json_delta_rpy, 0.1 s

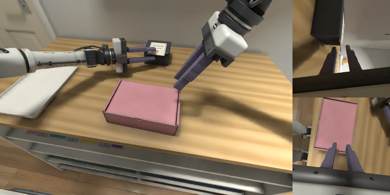R 448 -30 136, 1 42 -91, 100 -3 0, 29. L 682 80 77, 47 -88 -11, 21 -1 98, 29. Base. Head 10 48. Camera 148 14 383, 66 12 -74, 17 -98 0

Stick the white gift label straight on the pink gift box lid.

{"left": {"grip": 0.00}}
